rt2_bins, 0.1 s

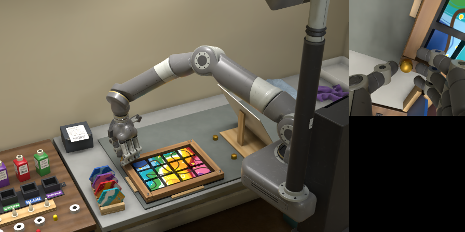R 711 258 68, 0 0 -100, -100 -9 0, 32, tips 0 -28 175, 30 26 178, 0 26 178, -30 26 178. Base. Camera -825 1214 1363, 67 -53 -52, -63 -78 -1

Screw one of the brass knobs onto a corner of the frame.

0 128 128 128 128 128 129 203 128 128 128 128 128 128 128 128 128 128 128 128 128 128 128
